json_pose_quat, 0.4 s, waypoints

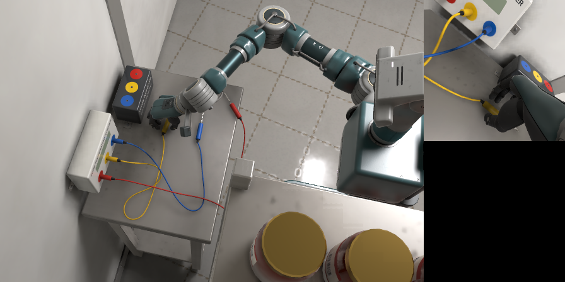R 621 -20 23, 1 0 -100, 100 2 1, 29, tips 15 24 125, 24 69 125, 6 69 125, -10 40 66, -22 39 59. Base. Camera 392 529 1211, 6 -41 -91, -98 -22 3
{"arm": {"position": [0.621, -0.020, 0.023], "rotation": [0.000, 0.698, 0.716, 0.003], "gripper": 0.029, "thumb": [0.015, 0.024, 0.125], "index": [0.024, 0.069, 0.125], "middle": [0.006, 0.069, 0.125], "ring": [-0.010, 0.040, 0.066], "little": [-0.022, 0.039, 0.059]}, "base": [0.000, 0.000, 0.000]}

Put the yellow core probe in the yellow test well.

{"arm": {"position": [0.621, -0.015, 0.014], "thumb": [0.015, 0.025, 0.124], "index": [0.024, 0.069, 0.126], "middle": [0.006, 0.068, 0.125], "little": [-0.020, 0.039, 0.059]}, "base": [0.000, 0.000, -0.001]}
